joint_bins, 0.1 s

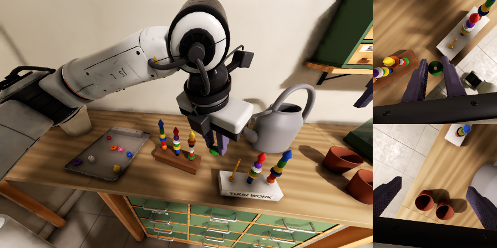R joints 155 55 -125 85 -58 114 -85, 392 -387 327, 0 0 -100, 94 34 0, 128. L joints 101 14 -70 107 -91 96 56, 403 -46 208, 29 -23 -93, -62 -78 -1, 27. Torso joints 312. Base. Head 6 35. Camera 158 9 448, 81 9 -57, 10 -99 0

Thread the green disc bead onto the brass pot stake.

128 128 128 128 128 128 128 255 127 119 125 122 125 125 128 1 128 128 128 128 128 128
